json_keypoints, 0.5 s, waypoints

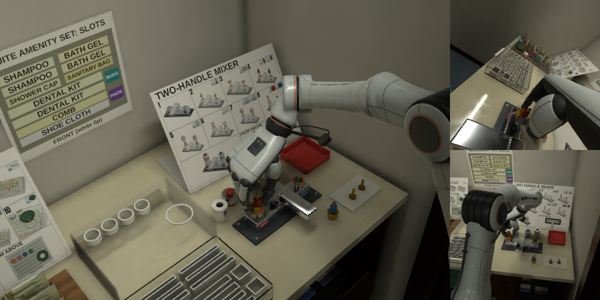R 615 27 85, 1 0 -100, 10 99 0, 10, tips 22 44 176, 22 87 178, 10 64 89, -14 60 80, -31 59 72. Base. Camera -11 595 964, 61 -47 -64, -64 -76 -6
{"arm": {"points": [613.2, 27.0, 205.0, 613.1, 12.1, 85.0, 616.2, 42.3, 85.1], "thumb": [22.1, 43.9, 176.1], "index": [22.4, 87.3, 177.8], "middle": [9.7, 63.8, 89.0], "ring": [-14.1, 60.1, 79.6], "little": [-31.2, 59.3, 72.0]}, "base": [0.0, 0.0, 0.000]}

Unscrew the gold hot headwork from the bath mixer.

{"arm": {"points": [615.7, 25.1, 205.3, 608.8, 6.4, 85.3, 619.8, 44.8, 85.3], "thumb": [21.5, 36.9, 176.2], "index": [22.4, 96.2, 178.0], "middle": [9.7, 63.8, 92.0], "ring": [-14.1, 58.1, 82.6], "little": [-31.2, 58.3, 74.0]}}
